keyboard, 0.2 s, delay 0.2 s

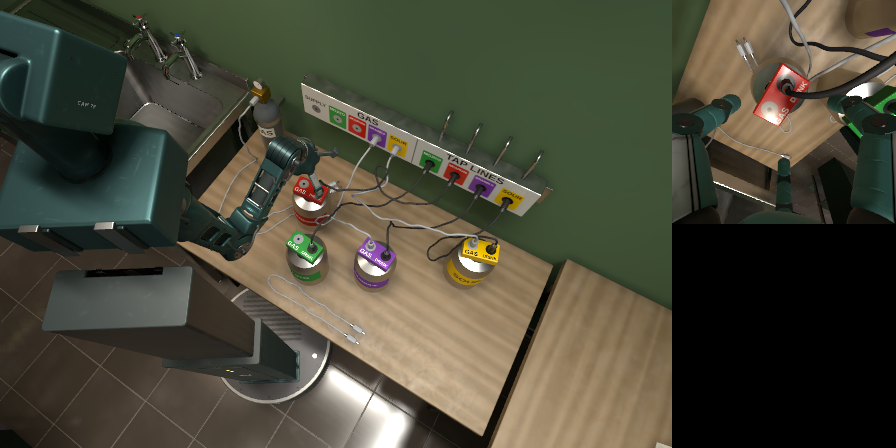R -115 1005 591, -1 100 0, -39 0 -92, 112, tips 0 -64 152, 56 32 152, -56 32 152. Base. Camera 1293, -2 91 41, 100 2 0

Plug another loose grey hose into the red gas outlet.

> d2 f24 s1 x1
